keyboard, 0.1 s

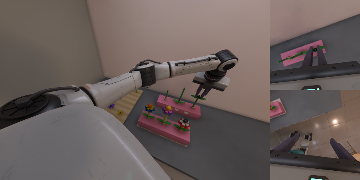R 385 212 -91, 0 100 0, 63 0 -78, 128. L 385 385 415, 21 94 28, 80 0 -59, 16. Base. Head 51 40. Camera 551, 0 64 77, 100 0 0

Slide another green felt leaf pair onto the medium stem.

L> f16 x2
